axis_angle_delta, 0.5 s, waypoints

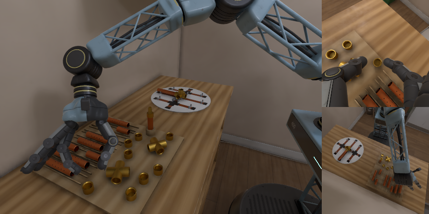R 771 359 90, -31 56 -77, 81 57 9, 38, tips 0 -32 176, 30 125 157, 0 30 178, -30 125 157. Base. Camera 498 631 437, 25 -85 -47, -96 -29 1

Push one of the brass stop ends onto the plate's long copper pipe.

position: 1.3 1.2 -2.4; rotation: 0.35 0.31 0.88 17.8; gripper: 3.8; thumb: 0.0 -0.1 0.0; index: 0.0 0.0 -0.1; middle: 0.0 0.0 0.0; ring: 0.0 0.0 -0.1
base: 0.0 0.0 0.0
